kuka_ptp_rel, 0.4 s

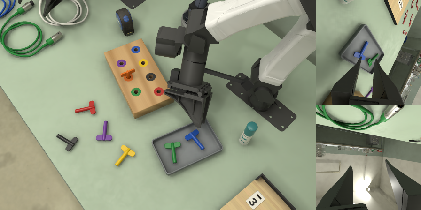R joints -12 -42 155 2 64 -28, 354 -308 124, 89 25 -38, -37 89 -27, 75. L joints 55 -12 141 51 133 -15, 250 245 66, 57 38 -73, 72 20 66, 30. Camera 542 422 795, -30 -35 -89, -73 69 -2

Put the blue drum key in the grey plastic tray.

L: PTP_REL {A1 4.38, A2 -3.48, A3 -14.07, A4 21.10, A5 0.00, A6 6.13}
